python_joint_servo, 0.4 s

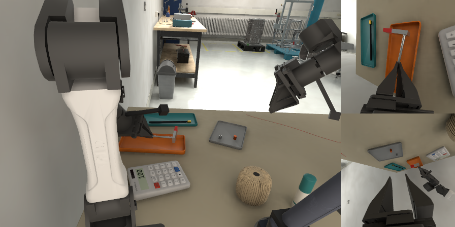R joints 22 -25 125 39 66 -25, 305 -142 157, 40 61 -69, -84 55 0, 36. L joints -5 -4 138 21 63 70, 362 209 48, 42 -43 -80, -80 24 -54, 5. Camera -204 250 425, 87 -16 -47, -16 -99 3
right.servo_j([0.391, -0.432, 2.176, 0.681, 1.147, -0.441])
right.gripper.move(0.036)
left.servo_j([-0.080, -0.071, 2.412, 0.358, 1.093, 1.224])
left.gripper.move(0.005)

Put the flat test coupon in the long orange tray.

left.servo_j([-0.082, -0.003, 2.475, 0.217, 1.091, 1.212])
left.gripper.move(0.000)
